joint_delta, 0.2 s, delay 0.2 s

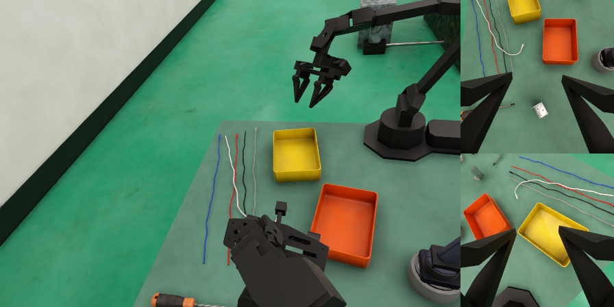R joints 4 -26 125 35 66 124, 330 -343 217, 26 55 -80, 78 -60 -16, 57. L joints 47 -8 102 27 59 124, 283 118 244, 3 -59 -81, -100 5 -7, 66. Camera 186 405 728, 37 -66 -66, -92 -34 -18

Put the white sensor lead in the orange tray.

R600646389482457387478
